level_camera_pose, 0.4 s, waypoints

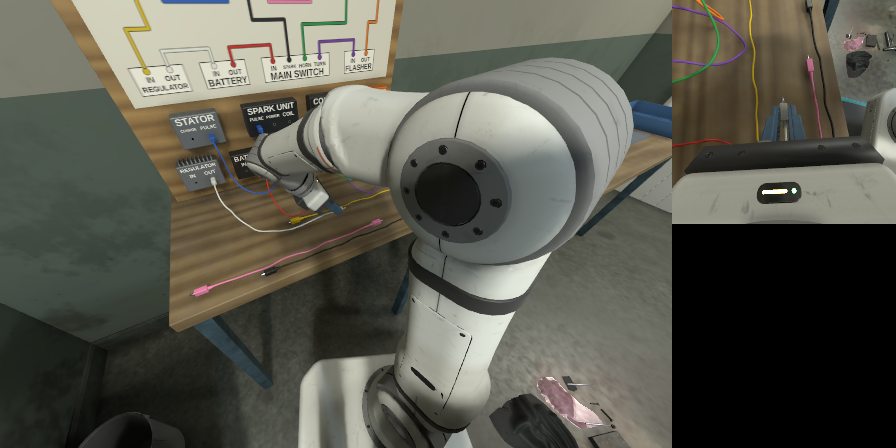R 0 383 450, 56 78 27, 42 1 -91, 11. Base. Camera 1255, 0 70 71, 100 0 0
R500596362556578527542501409011 B500500500

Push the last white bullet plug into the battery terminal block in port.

R489591359539578549578501438000
